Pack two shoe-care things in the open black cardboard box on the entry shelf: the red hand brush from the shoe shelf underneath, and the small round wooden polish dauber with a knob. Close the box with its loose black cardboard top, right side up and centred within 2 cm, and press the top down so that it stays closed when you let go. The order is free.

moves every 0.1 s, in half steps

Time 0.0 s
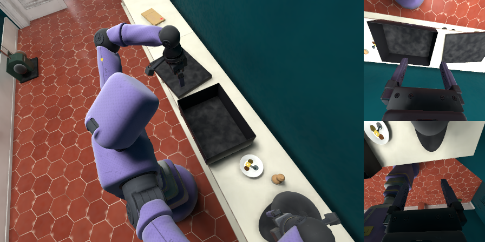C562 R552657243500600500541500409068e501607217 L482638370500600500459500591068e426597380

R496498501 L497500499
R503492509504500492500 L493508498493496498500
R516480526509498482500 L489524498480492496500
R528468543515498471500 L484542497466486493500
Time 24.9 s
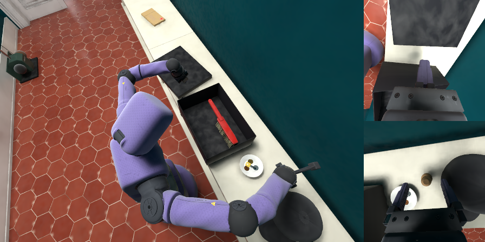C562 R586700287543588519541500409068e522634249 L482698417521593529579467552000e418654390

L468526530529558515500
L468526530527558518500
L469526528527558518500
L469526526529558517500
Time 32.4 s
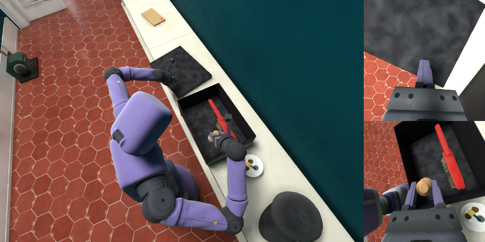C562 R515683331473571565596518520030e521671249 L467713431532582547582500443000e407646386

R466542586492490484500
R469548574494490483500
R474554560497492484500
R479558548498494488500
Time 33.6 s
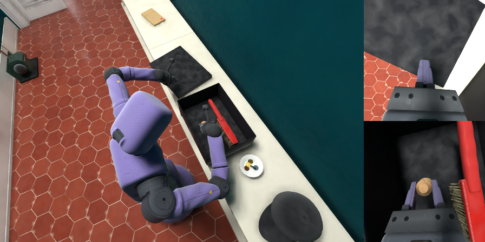C562 R505715356480579558595500532030e514682272 L467713431533582547582500443000e407646386

R499500496
hold
hold
hold
R501498497
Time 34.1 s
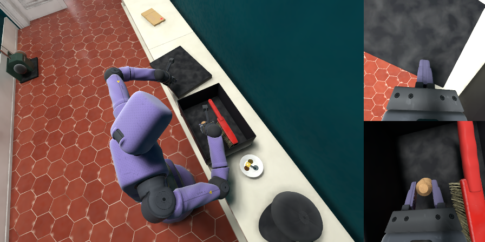C562 R505715356480579558595500532030e514682272 L467713431533582547582500443000e407646386

R503498497
hold
hold
hold
R499498496502500499531
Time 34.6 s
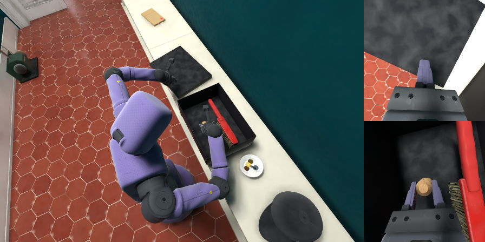C562 R506715356480579558595500532030e514682272 L467713431533582547582500443000e407646386

hold
hold
hold
hold
hold
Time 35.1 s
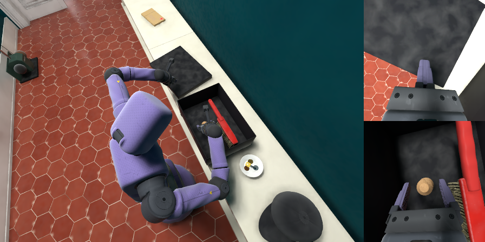C562 R506715356480579559595500532061e514682272 L467713431533582547582500443000e407646386

R500486494 L499506498
R502464487e516480497 L501522496
R504444482498500501500 L501530496500502500500
R507432483495500498500 L499524496
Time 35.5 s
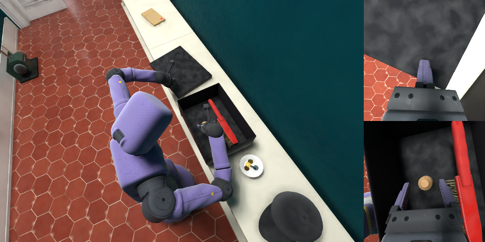C562 R507708353480579558595500532061e517679270 L467717431533582547582500443000e408648386

R509426484492498496500 L499518496
R514426485489498493500 L499516496
R525426474487498492500 L498512494
R539428455485496493500 L497506484
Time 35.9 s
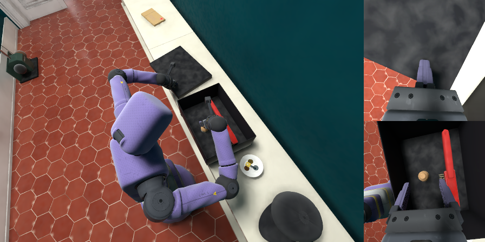C562 R510694351483583553594498533061e521668271 L467720431533582547582500442000e409650387

R553436433485496493500 L495506472
R560450418488496496500 L493506462
R563462408492496496500 L493506456
R563472402493496498500 L492506454
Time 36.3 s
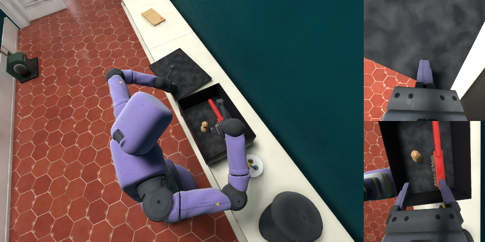C562 R524681333486589544593497536061e524661261 L466720424533582547582500442000e408648386

R561478400495496498500 L492506458
R558482399497496497500 L493506467
R554486399497496497500 L494502477
R550488402497496497500e490486440 L497494486
